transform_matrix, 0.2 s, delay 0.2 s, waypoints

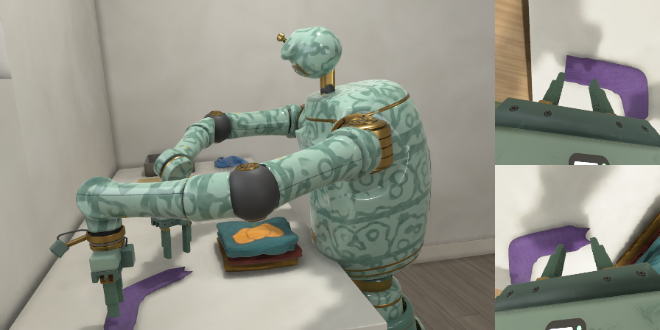R 522 94 861, 5 3 -100, -78 -62 -6, 45. L 622 319 859, 0 0 -100, 6 -100 0, 44. Base. Camera 400 1085 1282, -6 -97 -22, -99 8 -6
right matrix: 0.625 -0.779 0.053 0.522 -0.781 -0.624 0.033 0.094 0.008 -0.062 -0.998 0.861; gripper: 0.045
left matrix: 0.998 0.060 0.001 0.622 0.060 -0.998 0.004 0.319 0.001 -0.004 -1.000 0.859; gripper: 0.044
base: 0.000 0.000 0.000

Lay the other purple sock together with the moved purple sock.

right matrix: 0.625 -0.779 0.054 0.522 -0.781 -0.624 0.033 0.094 0.008 -0.062 -0.998 0.850
left matrix: 0.998 0.057 -0.001 0.622 0.057 -0.998 0.005 0.323 -0.001 -0.006 -1.000 0.847
